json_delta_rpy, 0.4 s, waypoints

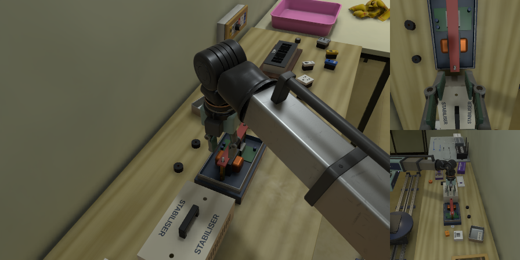R 671 -350 151, 0 -12 -99, -100 -1 0, 36. Camera 488 101 639, 37 -65 -67, -88 -47 -3

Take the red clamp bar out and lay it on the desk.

{"arm": {"position": {"x": 1.1, "y": -77.0, "z": -6.4}, "rotation": {"roll": 6.6, "pitch": 0.0, "yaw": 0.0}}}
